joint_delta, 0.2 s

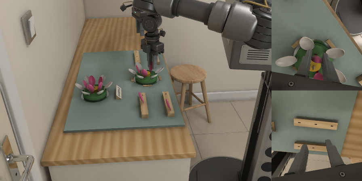R joints 116 34 -120 104 -71 17 -55, 526 -280 164, 0 0 -100, 53 -85 0, 38. L joints 101 -14 -110 89 -67 12 61, 440 -81 74, 0 0 -100, -75 66 0, 23. Torso joints 744. Base. Camera 299 1152 679, 15 -84 -51, -99 -16 -3

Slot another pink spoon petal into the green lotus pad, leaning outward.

L496499498498501497499498 B500500500
